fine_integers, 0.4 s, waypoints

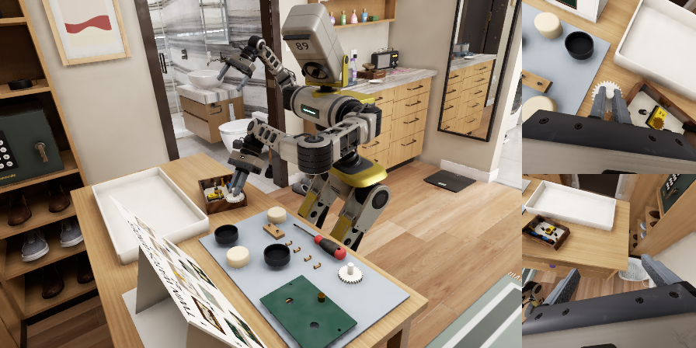R 266 -392 1155, 73 7 -68, 38 -86 33, 110. L 465 104 913, 58 22 -78, 35 -94 0, 13. Base. Camera 751 995 1408, -36 -83 -43, -90 43 -8
26614,-39170,115508,26426,7507,11877,11000,46494,10381,91255,-28098,-5051,-9857,1296,0,0,0

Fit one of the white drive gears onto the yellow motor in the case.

26610,-39147,115524,26424,7517,11891,11000,47288,-3533,91260,-28619,-3789,-10080,0,0,0,4
